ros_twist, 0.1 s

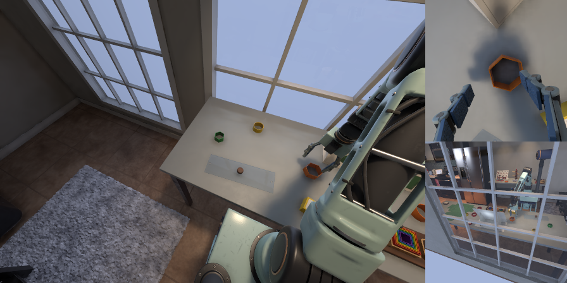R 480 -125 80, -1 1 -100, -50 -87 0, 85. Base. Camera -15 165 711, 52 24 -82, 41 -91 0

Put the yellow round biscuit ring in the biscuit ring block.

twist: {linear: {x: 0.109, y: 0.203, z: 0.002}, angular: {x: -0.05, y: 0.01, z: -0.27}}
gripper: {position: 0.085}
cmd_vel: {linear: {x: 0.000, y: 0.000}, angular: {z: 0.00}}
